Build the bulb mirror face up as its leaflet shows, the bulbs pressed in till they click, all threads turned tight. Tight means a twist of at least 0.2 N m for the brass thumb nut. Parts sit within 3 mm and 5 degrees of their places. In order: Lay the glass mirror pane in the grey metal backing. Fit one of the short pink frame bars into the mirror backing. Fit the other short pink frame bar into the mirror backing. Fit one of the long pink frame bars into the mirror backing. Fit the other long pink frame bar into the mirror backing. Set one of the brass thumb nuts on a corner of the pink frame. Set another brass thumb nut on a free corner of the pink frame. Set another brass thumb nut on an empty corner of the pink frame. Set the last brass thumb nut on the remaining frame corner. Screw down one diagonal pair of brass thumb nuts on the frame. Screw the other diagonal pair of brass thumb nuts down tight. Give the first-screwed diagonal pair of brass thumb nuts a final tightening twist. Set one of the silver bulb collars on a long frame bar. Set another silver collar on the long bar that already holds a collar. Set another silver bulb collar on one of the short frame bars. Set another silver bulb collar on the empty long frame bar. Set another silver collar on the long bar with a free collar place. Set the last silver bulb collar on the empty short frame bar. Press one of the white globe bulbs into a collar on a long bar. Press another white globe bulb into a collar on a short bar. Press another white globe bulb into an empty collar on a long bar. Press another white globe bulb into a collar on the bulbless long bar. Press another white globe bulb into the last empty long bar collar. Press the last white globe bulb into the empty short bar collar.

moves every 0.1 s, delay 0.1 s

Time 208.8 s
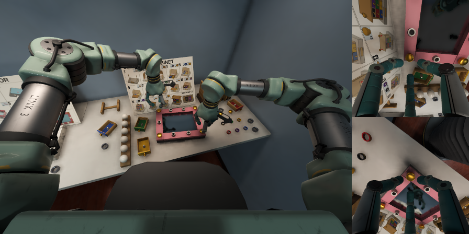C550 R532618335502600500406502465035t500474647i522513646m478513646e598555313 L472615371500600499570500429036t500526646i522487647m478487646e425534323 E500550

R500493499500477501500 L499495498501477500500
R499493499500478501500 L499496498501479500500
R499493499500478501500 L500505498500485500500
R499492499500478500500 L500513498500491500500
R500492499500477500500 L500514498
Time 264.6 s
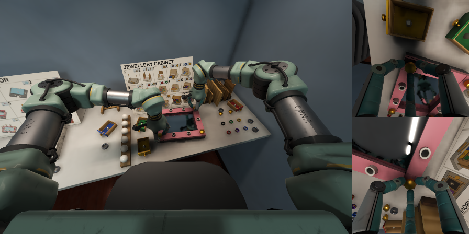C550 R528629378500600500500500600026t500479647i518510647m481511647e568548324 L476629329500600500417500555027t500520647i519489647m481489646e408559319 E500550

R501500499500498500500t500500499i495497499m501500500 Lt500495500i496503500m500500501
R501500499500504500500t500505498i496498498m503498498 L500500499500504500500t500500499i498501500m499500500
R501500499500524500500t500509496i492496495m508496496 L501499499500522500500t500496498i495502498m506503498
R501499498500547500500t500511496i490495494m510495495 L501499499500542500500t500492496i491505495m511506494
R500499499501565500500t500511496i489494494m511494495 L501499499500557500500m511506495
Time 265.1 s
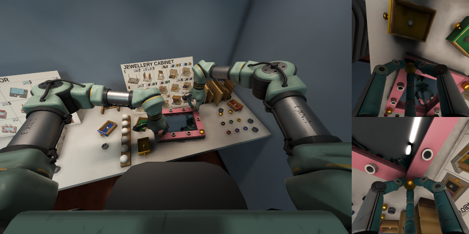C550 R528629378500600500507500600021t500481647i515508647m483510646e568549324 L476629329501600500420500561022t500518647i515490647m482490647e408558319 E500550

R500498499501573500500t500509497i491495496m508495496 L501499499500564500500m510504496
R500498499501574500500i490494495m509494496 L500499498500566500500e506477504
R500498499501575500500t500510496i489493494m510493495 L500498498501566500500i493505496m510503496
R500499499500575500500t500511495i488493493m511493494e498510500 L500498498501566500500t500492496i492506495m511503495e504485502
R500499499500576500500i487492493m512492494 L500499498501567500500t500491496i491507495m513504495e507484502
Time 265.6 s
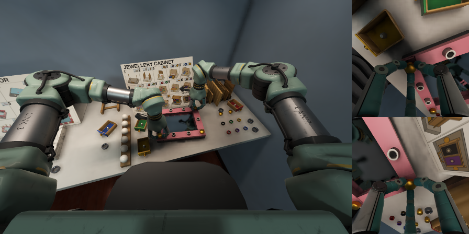C550 R528629378500600500582500558020t500482647i515508647m483509646e569550324 L476629329501600500486500599020t500517646i515491646m483491646e409551320 E500550

R500499499500576500500 L500499498500567500500t500490496i489507494m514505494
R500498498501576500500 L500498498500567500500m513505494
R500498498501575500500 L499498498500567501500
R500498498501575500500 L499498498500567500500
R500498499501575500500 L499498498500567500500
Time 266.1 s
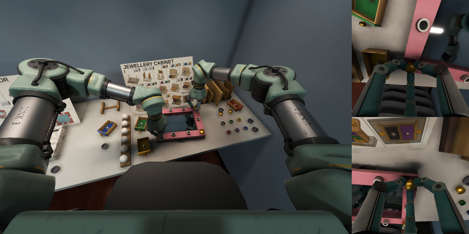C550 R528629378500600500586500449020t500482647i515509646m483509646e570552323 L477629329500600500577500564020t500517647i515492646m484491646e412542320 E500550

R500498499500576500500 L499498498500566500500
R500498499500576500500 L499498498501566500500
R500498499500576500500 L499498498501566500500
R500498498501575500500 L499498498501567500500
R499498499501575500500 L499498499500567500500e511485501
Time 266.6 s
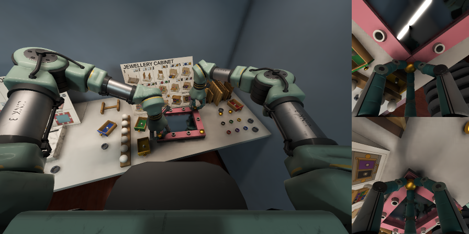C550 R528629378500600500500500400020t500482647i515509647m484510646e570555323 L477629329501600500597499478020t500517647i516492646m484491646e414537320 E500550

R499498499501575500500 L499498499500567501500
R499498499500576500500e495511500 L499498499500566501500
R500498499500576500500 L499498499501566500500
R500498499500576500500 L499498499501567500500
R500498499500575500500 L499498499500567500500
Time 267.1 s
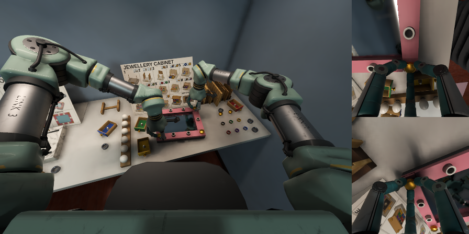C550 R528630378500600500414500450020t500482647i516508647m484509646e571559323 L476630329500600500541500409020t500517647i516491646m484491646e418532321 E500550

R500498499501575500500 L499498499500567500500
R500498499501575500500 L499498499500567500500
R500498499501576500500 L499498499501567500500
R500498499500576500500 L500498499501567500500
R500498499500572500500 L500498499501563500500
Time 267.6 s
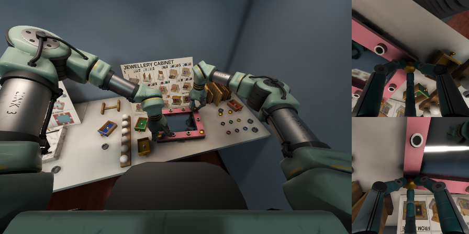C550 R528630378500600500413500549020t500482647i516508647m485509646e571563322 L476630329500600500452500412020t500517647i516491646m484491646e421528320 E500550

R500498499500552500500 L500498499500546500500
R500498499501530500500 L500498499500526500500
Lt500493497i492506496m508503496
Ri485493492
R500498499500500500500
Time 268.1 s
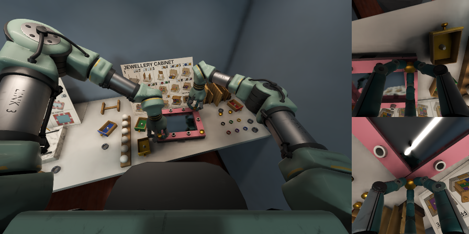C550 R528630378500600500453500588020t500482647i516508647m485509646e571564322 L476630329500600500416500446020t500517647i516491646m484490646e422526320 E500550

Lm509503496
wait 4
L501498499
hold
hold
R500498499500497500500t500506498i492497497m505497498 L501498499500498500500t500497499i495503498m504502498
R500498499500495500500t500501500i500500501m501500500 L501497499500497500500t500499500i500499500m501500500
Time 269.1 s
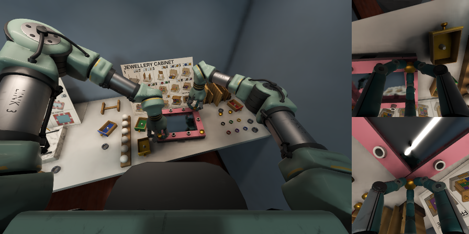C550 R528630378500600500453500588020t500482647i515508647m484509646e571564322 L476630329500600500416500446020t500517647i516491646m484490646e423526320 E500550

R500497499500494500500t500499500i501501500m499501500 L501497499500495500500t500501500i501499500m499499500
R500497499500490500500t500498499i502501499m498501499 L501497499500491500500t500502500i503498500m498498500
R500497498500473500500t500497499i503502499m497502499 L501497499500475500500t500503499i503498499m497498499
R500498498500452500500t500495499i506504499m495503500 L500498499500458500500t500506499i504497500m495497500
R500498498500436500500i505503500 L500499499500444500500t500506499m497499500
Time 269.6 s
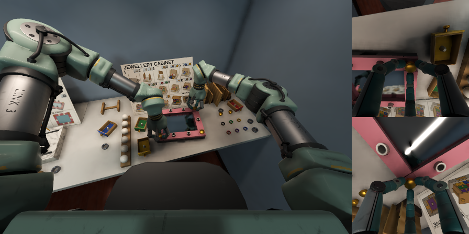C550 R528630378500600500438500579027t500478647i518510647m482510646e571563322 L477629329500600500426500433028t500521647i519489646m481488646e422527320 E500550

R500498499500429500500i503502500 L499499499500438500500t500504500
R500498498500427500500 L499499499500435500500t500501500
R500499498500426500500 L499499499500435500500e493509500
R500499498500425500500 L500499499500435500500i501500500
R500499498500425500500 L500499498500435500500
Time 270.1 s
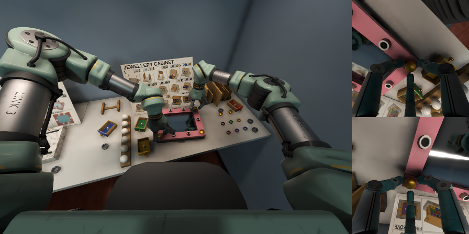C550 R528629378500600500400500493035t500474646i522512646m478513646e571559323 L477629329500600500502500400035t500526647i521488646m478487646e419530320 E500550

R500498499500425500500 L500499498500434500500
R500498499500426500500 L500499498500434500500
R500498499500426499500 L500499499500435500500
R500499498500426499500 L500499499500435500500
R500498499500425500500 L500499499500435500500
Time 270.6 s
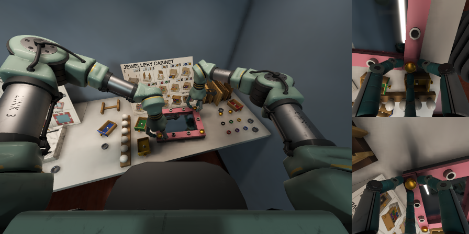C550 R528629378500600500446500416035t500474646i522512646m478513646e571556323 L477629329500600500574500433035t500526647i522488647m478487646e417533320 E500550

R500499498499425500500 L500499499500435500500
R500498498499426500500 L500499499500435500500
R500498498500426500500 L500498499500435500500
R500498499500426500500 L500499499500434500500
R500499499500425500500 L500498499500434500500e496513500
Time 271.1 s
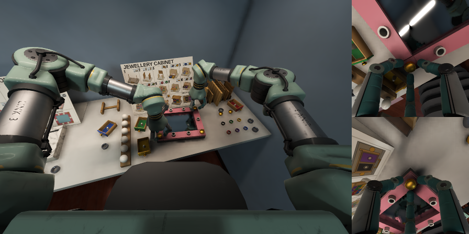C550 R528629378501600500544500410035t500474646i522512646m478513646e570553323 L477629329500600500599500516035t500526647i522488647m478487646e414539320 E500550

R500499499500425500500 L500499498500435500500
R500498498500425500500 L500499499500435500500
R500498498500426500500 L500499499500435500500
R500498498500426500500 L500499499500435500500
R500499499500426500500 L500499499500435500500
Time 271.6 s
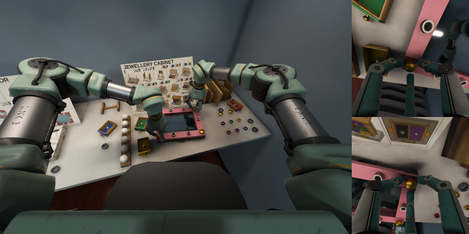C550 R528629378500600500600500492035t500474646i522512646m478513646e569551324 L477629329500600500548500588035t500526647i522488647m478487646e411545320 E500550

R500499499499426500500 L500499498500435500500
R501499499499425500500 L500499499500435500500
R501498498500425500500 L500499499500435500500
R501498498500425500500 L500499499500434500500
R500498498500429500500t500503500i497498500m503498500 L500499499500437500500t500496500i496502500m503502500
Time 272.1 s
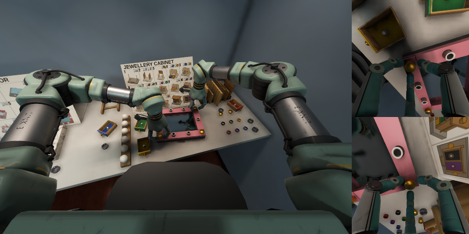C550 R528629378500600500558500581035t500474646i522512646m478513646e568549324 L477629329500600500461500592035t500526647i522488647m478487646e409552319 E500550

R500500498500448500500t500504500i496498500m504498500 L500500499500454500500t500495500m504502500
R500502499500469500500t500504500i496498500 L500502499500473500500t500495500i496502500m504502500
R500502499500486500500t500504500i496498500m504498500 L500502499500488500500t500495500i496502500m504502500
Rt500504500i496498500m504498500 L501501499500495500500t500495500i496502500m504502500
Rt500504500i496498500m504498500 Lt500495500i496502500m504502500
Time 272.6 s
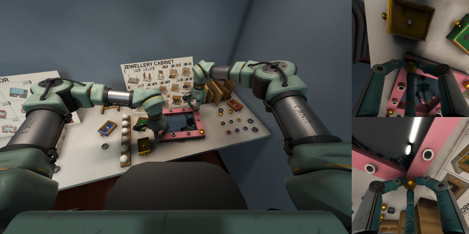C550 R528630378500600500494500600025t500480646i518510647m482510646e568549324 L477630329500600500416500554024t500519647i518490647m483490647e408558319 E500550

R500499498500504500500t500499500i496498500m504498500 L500499499500504500500t500498499i497502499m503502499
R500499498500524500500t500503499i496498498m504498498 L500499499500522500500t500493496i490505495m508505495
R500499498500547500500t500508497i490494495m509494495 L500500499500542500500t500488494i484508491m514509492
R500499498500565500500t500513494i485491491m515491491 L501499499500557500500t500487494i484510491m516509491e504481503
R500499498501572500500t500509496i489494494m510492494e499509501 L501499499501564500500t500492496i490507494m511505494
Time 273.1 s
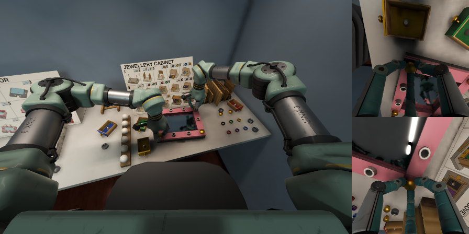C550 R528630378500600500513500599021t500481646i515508647m485510647e568549324 L477630329500600500426500567020t500517646i515490646m484491646e408557319 E500550

R500498498501574500500t500509495i488494493m511491493 L501498499501566500500t500492496i490507494m512506494
R500498498501575500500t500510495i487493492m513489492 L501498499501566500500t500491496i488507494m513506494
R500498498500576500500t500511495i485492492m514488491 L501498499500566500500t500490495i487507493
R500498498500576500500 L500498499500567500500t500489494i485508492m515507492
R500498498501576500500 L500498499500567500500t500488495m515508492
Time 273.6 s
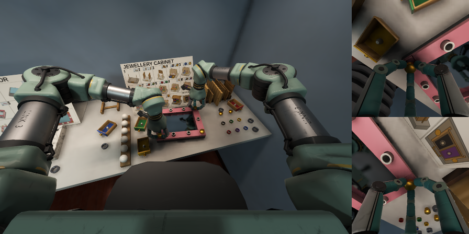C550 R528629378501600500591499542019t500482646i515509646m485510646e569550324 L477629329500600500506500600020t500517646i516491646m484491646e410549320 E500550

R499498498501575500500m514488491 L500498498500567500500e508482502
R499498498501575500500 L500498498500566500500i485509492
R499498499501575500500 L500498498500567500500
R499498499501576500500 L500498498500567500500
R499498499501576500500e499511499 L500498498501567500500
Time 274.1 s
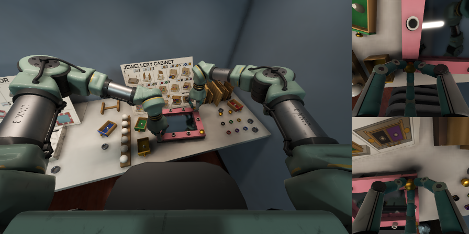C550 R528630378501600500575499434019t500482646i515509646m485510646e569553323 L477630329500600500588500547019t500517646i516491646m484491646e413541320 E500550

R499498499501576500500 L500498498500566500500
R499498499501575500500m513487491 L500498498500566500500
R499498500501575500500 L500498499500567500500
R499498500501575500500 L500498499500567500500e510485501
R500498500501575500500 L499498499500567500500
